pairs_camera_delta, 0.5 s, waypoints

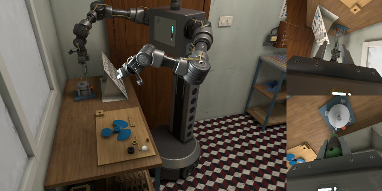R -423 -184 1506, 2 85 52, -6 -52 85, 33. L -118 -110 1182, -44 20 88, -82 31 -48, 40. Base. Camera 842, -2 -86 -52

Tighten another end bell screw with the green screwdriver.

R: position x=+1 y=+5 z=+4 rotation rx=-0.6 ry=-30.8 rz=-18.5 grip=-13 | L: position x=+1 y=+0 z=+1 rotation rx=+0.0 ry=+0.1 rz=+0.1 | base forward=+0 left=+0 turn_left=+0.0
